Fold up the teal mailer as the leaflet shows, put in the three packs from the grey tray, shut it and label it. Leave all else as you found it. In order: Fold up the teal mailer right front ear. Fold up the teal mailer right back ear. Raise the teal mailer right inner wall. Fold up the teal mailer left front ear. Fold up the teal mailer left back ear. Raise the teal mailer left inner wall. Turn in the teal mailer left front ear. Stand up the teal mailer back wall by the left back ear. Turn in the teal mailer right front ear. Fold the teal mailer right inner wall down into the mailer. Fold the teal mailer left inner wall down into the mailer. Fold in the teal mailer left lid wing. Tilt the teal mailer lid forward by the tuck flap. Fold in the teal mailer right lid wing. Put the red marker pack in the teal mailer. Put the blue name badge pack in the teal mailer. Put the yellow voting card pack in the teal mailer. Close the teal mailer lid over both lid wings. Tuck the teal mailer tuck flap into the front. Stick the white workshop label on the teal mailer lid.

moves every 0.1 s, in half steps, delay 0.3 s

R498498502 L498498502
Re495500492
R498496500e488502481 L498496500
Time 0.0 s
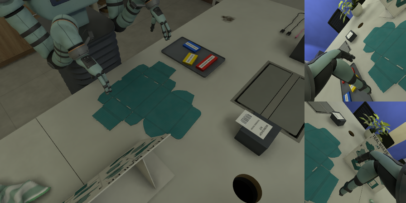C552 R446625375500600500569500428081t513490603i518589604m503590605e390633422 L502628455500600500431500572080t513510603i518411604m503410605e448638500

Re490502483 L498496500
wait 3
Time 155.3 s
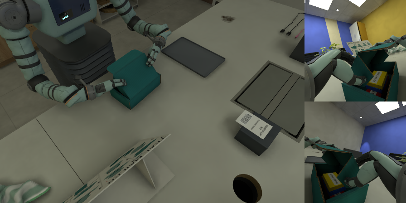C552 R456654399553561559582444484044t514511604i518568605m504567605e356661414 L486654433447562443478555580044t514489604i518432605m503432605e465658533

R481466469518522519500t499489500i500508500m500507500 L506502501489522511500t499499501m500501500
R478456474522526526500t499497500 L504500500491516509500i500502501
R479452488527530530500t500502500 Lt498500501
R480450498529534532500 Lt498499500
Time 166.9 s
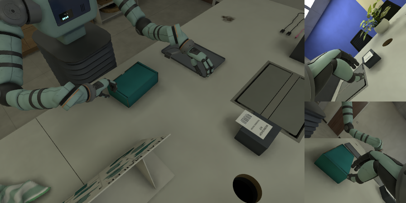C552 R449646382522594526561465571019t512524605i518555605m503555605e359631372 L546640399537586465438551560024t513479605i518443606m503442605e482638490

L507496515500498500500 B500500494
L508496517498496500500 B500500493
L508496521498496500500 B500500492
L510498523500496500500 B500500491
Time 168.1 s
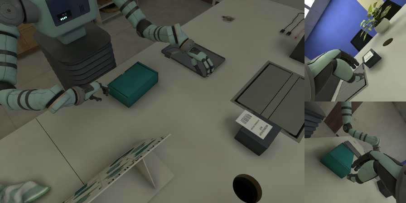C552 R440646377524594525567465566019t512524605i518555605m503555605e349632374 L546640399537586465438551560024t513479605i518443606m503442605e483641489

L520496542500492500500 B500500482
L522498544500492500500 B500500481
L524496546500492500500 B500500481
L524496548500492500500 B500500480
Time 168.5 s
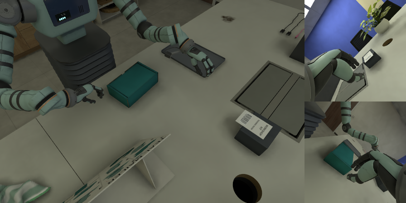C552 R434646375526594523570465562019t512524605i518555605m503555605e343632376 L546640399537586465438551560024t513479605i518443606m503442605e484643488

L524496548500492500500 B500500479
L525498552500490500500 B500500479
L525498552500490500500 B500500478
L527498554500490500500 B500500477
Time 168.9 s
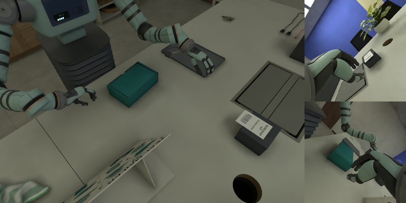C552 R427646372527594522574465558019t512524605i518555605m503555605e336632379 L546640399537586465438551560024t513479605i518443606m503442605e485645488

R500498502 L527496554500490498500 B500500477
L527496554500490498500 B500500477
L527498556500490500500 B500500476
L529498556500490500500 B500500476
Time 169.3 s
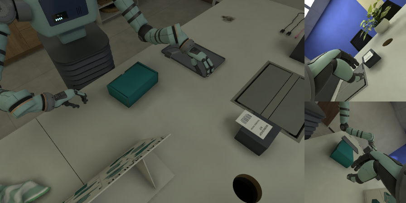C552 R419646369528594520577465553019t512524605i518555605m503555605e329632383 L546640399537586465438551559024t513479605i518443606m503442605e485647487

L529496556500490500500 B500500476
L527496558500490500500 B500500476
L527498558500490500500e509502535 B500500476
L529498558500490500500 B500500476
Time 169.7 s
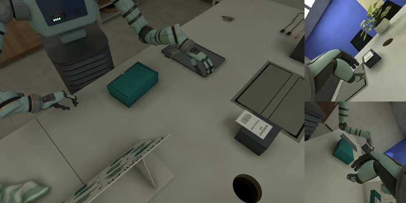C552 R410647367530594518581465547019t512524605i518555605m503555605e321632387 L547640399537586465438551559024t513479605i518443606m503442605e486649486

L529496558500490500500 B500500475
L529496556500490500500 B500500475
L527498556502490500500 B500500476
L527498556502490500500 B500500476
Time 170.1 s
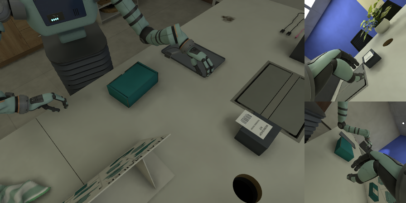C552 R400647365531594515584465541019t512524605i518555605m503555605e313632392 L547640399537586465438551559024t513479605i518443606m503442605e487650487

L527496556500490500500 B500500476
L529496556500490500500 B500500477
L527496556500490500500 B500500477
L527498554500490500500 B500500477
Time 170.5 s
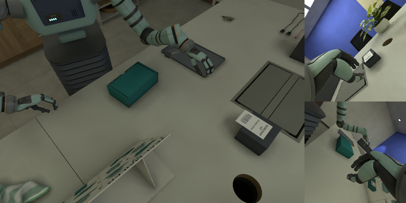C552 R391647364532594513587465534019t512524605i518555605m503555605e306632397 L546640399537586465438551560024t513479605i518443606m503442605e488650486

L527498552500492500500 B500500477
L524496550500492498500 B500500478
L524496550500490500500 B500500479
L524498548500490500500 B500500480
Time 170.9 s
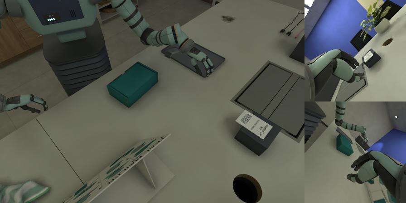C552 R382647364533594511590465528019t512524605i518555605m503555605e300632403 L546640399537586465438551560024t513479605i518443606m503442605e488651486

L524498548500492500500 B500500480
L522498546500492500500 B500500480
L520498544500492500500 B500500481
L520496540500492500500 B500500482
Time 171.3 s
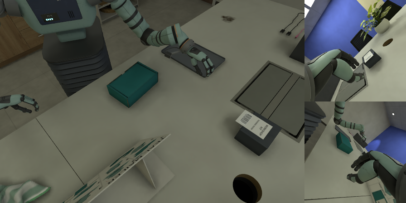C552 R374647364534594508591465522019t512524605i518555605m503555605e294632409 L546640399537586465438551559024t513479605i518443606m503442605e488651486

L519496538500494500500 B500500483
L519496538500494498500 B500500484
L519496536500494498500 B500500485
L517498533500494500500 B500500486
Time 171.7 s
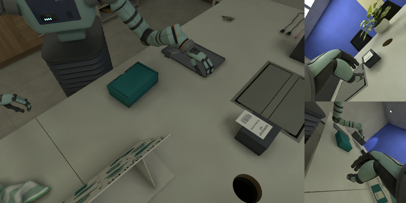C552 R367647365534594507592465517019t512524605i518555605m503555605e291632413 L546640399537586465438551559024t513479605i518443606m503442605e488651485

L515498533500494500500 B500500487
L513496529500494500500 B500500488
L512496527 B500500488
L512496523500496500500 B500500489
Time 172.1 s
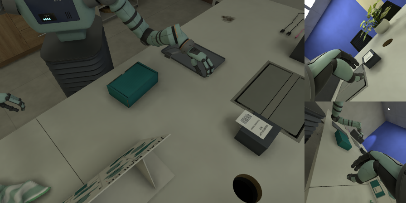C552 R360647366534594505593465512019t512524605i518555605m503555605e286632418 L546640399537586464438551560024t513479605i518443606m503442605e487651486

L510496523500496500500 B500500491
L508498519500496500500 B500500492
L508498517 B500500493
L507496513500498500500 B500500494
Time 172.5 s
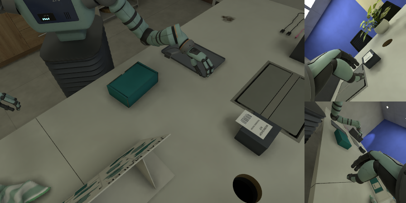C552 R356647367534594504593465509019t512524605i518555605m503555605e284632421 L546640398537586464438551560024t513479605i518443606m503442605e487651485

L505496512 B500500496
L503498510500498500500 B500500497
hold
L500496504 B500500499
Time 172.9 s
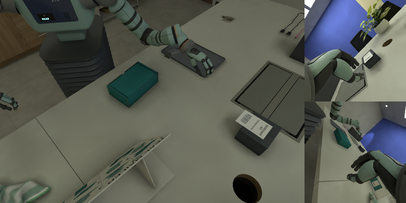C552 R354647368534594503594465507019t512524605i518555605m503555605e283632423 L546640398537586464438551560024t513479605i518443606m503442605e487651485

hold
hold
L506502495
L513508485498500498500
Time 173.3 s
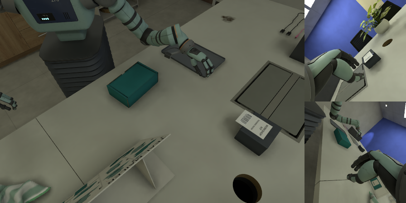C552 R353647368534594503594465507019t512524605i518555605m503555605e283632423 L546640398537586464438551560024t513479605i518443606m503442605e487651485

L525518470494502495500
L539528459493502493500
L548536448491502491500
L553540441489504489500
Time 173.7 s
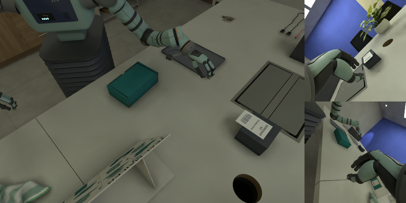C552 R353647368534594503594465507019t512524605i518555605m503555605e283632423 L550642394538585462439553559024t513479605i518443606m503442605e488650483

L553542439489504489500
L555540439491502491500
L555540437491504491500
L553538437489504491500
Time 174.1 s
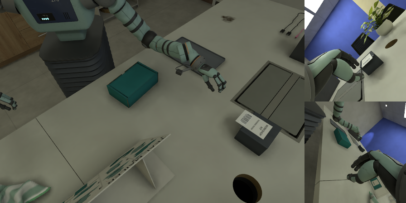C552 R353647368534594503594466507019t512524605i518555605m503555605e283632423 L561652381543579456445561556024t513479605i518443606m503442605e490648474

L549526446493502493500
L542512452
L533502465
L524496476
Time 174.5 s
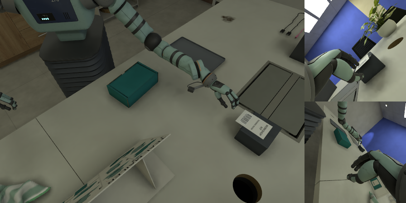C552 R353647368534594503594466507019t512524605i518555605m503555605e283632424 L573660367546574450450568554024t513479605i518443606m503442605e495641459

L517494483
L513494489t500496500i500504500m500503500
L506494495t500494500i500506500m500505500
L500492500i500506500
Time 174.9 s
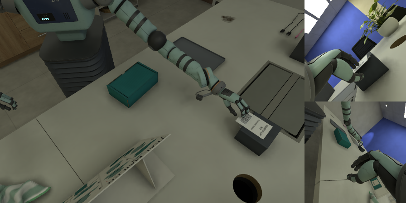C552 R353647368534594503594466507019t512524605i518555605m503555605e282632424 L579661361547573450450568554024t513479605i518443606m503442605e499631448

L498490502t500495500i500507500m500505500
L498488500t500495500i500506500m500505500
L500488500t500495500i500507500m500505500
L500486500t500495500i500507500m500505500
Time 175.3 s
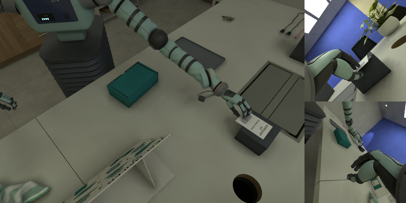C552 R353647368534594503594466507019t512524605i518555605m503555605e282632424 L581661360546573450450568554012t513473605i518449606m503447605e500629447

L500484500t500494499i500503499m500505500
L500486500t500499499i500501499m500505500
L500490500t500498499i500501499
L498492502t500493498i499507498m500500499
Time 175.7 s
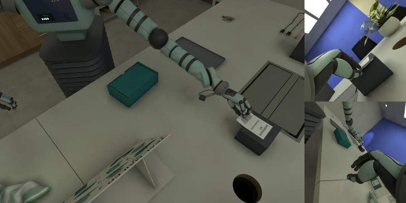C552 R353647368534594503594465507019t512524605i518555605m503555605e283632424 L581658359546573450450568554002t513469605i518455606m503453605e501628447

L496482504t501487496i499509497m500501498
L493470507t502484494i499511496m500502498
L489456513
L483442517t501488496
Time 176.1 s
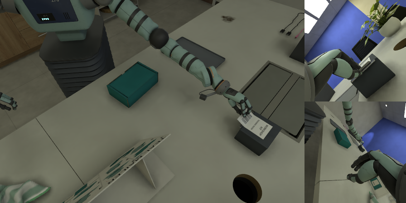C552 R353647368534594503594466507019t512524605i518555605m503555605e283632424 L581657359546573450450568554000t512468604i518457606m503456604e501628447

L476430524m500504498
L465424533
L446440547
L427464561
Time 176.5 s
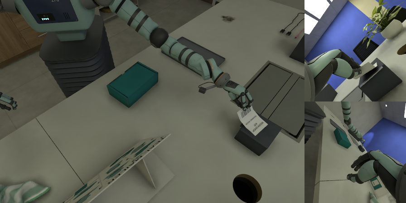C552 R353647368534594503594466507019t512524605i518555605m503555605e282632424 L578645362546573451450568554000t512466604i519459605m503455604e502632455

L419482567498500500500
L418490569
L417496567
L417498567
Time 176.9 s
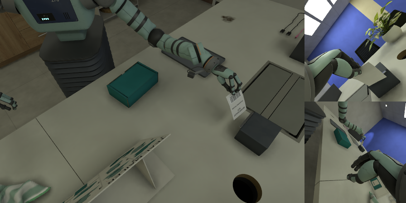C552 R353647368534594503594465507019t512524605i518555605m503555605e283632424 L564637375547573450450568553000t512466604i519459605m503455604e496643470

L421496563
L431496556
L449498541
L470498525
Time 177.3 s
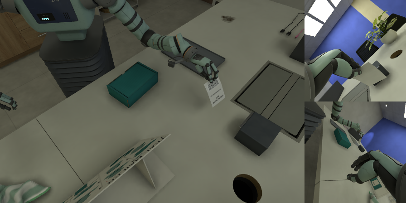C552 R353647368534594503594465507019t512524605i518555605m503555605e283632423 L546636389547573450450568553000t512466604i519459605m503456604e486652484

L485500511t503488495m501504498
hold
hold
hold
